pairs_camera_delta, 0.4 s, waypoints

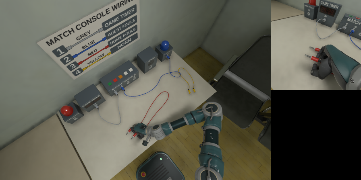R 4 322 999, -23 64 73, -75 -60 29, 12, tips 17 28 106, 17 66 108, 7 43 74, -10 40 66, -22 39 60. Base. Camera 1042, -4 -38 -92

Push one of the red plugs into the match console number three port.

position x=+0 y=+1 z=+3 rotation rx=-0.1 ry=+0.1 rz=+0.0 grip=-8 thumb thumb_x=+1 thumb_y=+4 thumb_z=+0 index index_x=+1 index_y=-8 index_z=+0 middle middle_x=+0 middle_y=+0 middle_z=+0 little little_x=+0 little_y=+0 little_z=+0 | base forward=+0 left=+0 turn_left=+0.0
